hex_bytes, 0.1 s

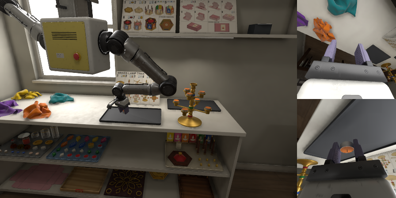R -166 491 1085, 14 97 21, -82 0 57, 37. L -737 188 1406, 0 100 0, 95 0 31, 52. Base. Camera 570, 0 35 94, 100 -1 0

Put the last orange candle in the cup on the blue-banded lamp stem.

6B677E80E86B7F6979A64800800800800800800716800800800
